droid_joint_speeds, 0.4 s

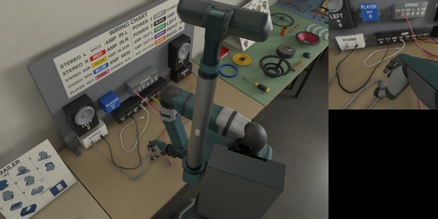R joints -79 79 119 -74 59, 109 450 27, -41 57 -71, 81 59 0, 16, tips 17 25 106, 17 68 108, 7 44 74. Torso joints 803. Base. Camera -579 94 1326, 60 23 -77, 36 -93 0

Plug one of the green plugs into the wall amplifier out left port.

[0.00, -0.17, 0.15, 0.02, 0.00, 0.83, 0.000, 0.000, 0.000, 0.000, 0.000, 0.000, 0.000, 0.000, 0.000, 0.000, 0.000, 0.000, 0.000]
